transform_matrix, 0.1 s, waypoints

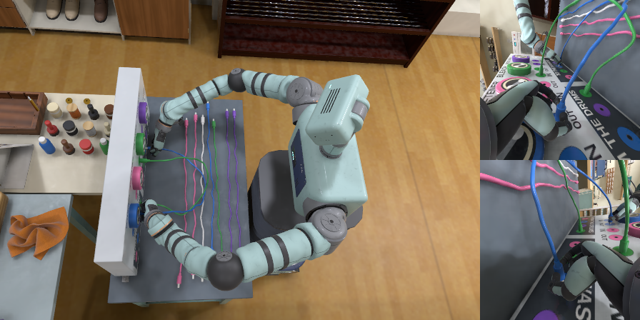R 592 -212 47, 57 0 -82, -1 100 0, 5, tips 15 26 90, 15 50 92, 6 38 53. L 591 93 163, 58 0 -82, 0 100 0, 5, tips 15 -26 90, 16 -49 91, 6 -38 52. Base. Camera 414 456 1382, -13 -42 -90, -99 4 12
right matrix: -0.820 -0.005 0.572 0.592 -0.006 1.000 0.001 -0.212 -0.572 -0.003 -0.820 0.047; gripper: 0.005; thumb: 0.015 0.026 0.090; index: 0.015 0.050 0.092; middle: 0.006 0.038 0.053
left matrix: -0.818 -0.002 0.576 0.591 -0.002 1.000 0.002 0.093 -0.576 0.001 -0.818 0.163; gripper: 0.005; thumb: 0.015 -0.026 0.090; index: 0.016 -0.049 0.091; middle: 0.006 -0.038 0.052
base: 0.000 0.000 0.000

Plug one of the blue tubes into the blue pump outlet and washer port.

right matrix: -0.822 0.002 0.569 0.598 0.000 1.000 -0.005 -0.213 -0.569 -0.004 -0.822 0.045; gripper: 0.000; thumb: 0.016 0.037 0.086; index: 0.017 0.039 0.086; middle: 0.006 0.038 0.052
left matrix: -0.818 -0.003 0.575 0.597 -0.001 1.000 0.003 0.093 -0.575 0.002 -0.818 0.163; gripper: 0.000; thumb: 0.015 -0.036 0.086; index: 0.018 -0.038 0.085
